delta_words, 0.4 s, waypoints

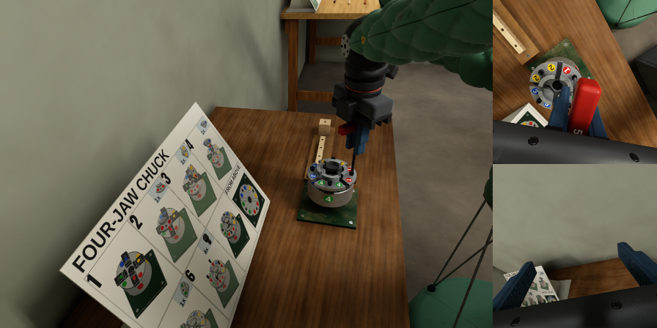R 175 108 996, -94 29 -15, -3 37 93, 110. L 190 416 576, 1 100 0, 45 0 -89, 15. Camera 1416, -5 61 79, 100 8 0

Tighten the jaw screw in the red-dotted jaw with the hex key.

R right 0 tipaway 0 L up 1 ccw 28 close 14
